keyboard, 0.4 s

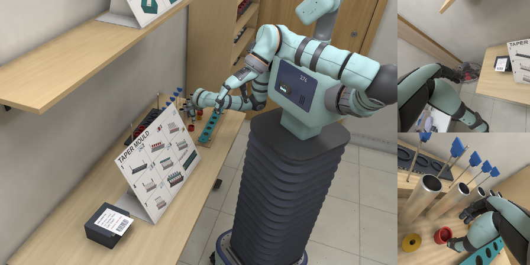R 11 985 1389, 0 100 0, -32 0 95, 40, tips 13 13 105, 18 66 106, 3 66 106. L 118 516 801, 0 100 0, 86 0 51, 81, tips 13 10 103, 18 -89 104, 3 -90 105. Base. Camera 1067, 3 61 79, 100 -5 0

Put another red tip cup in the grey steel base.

R> d1 f32 w1 e2
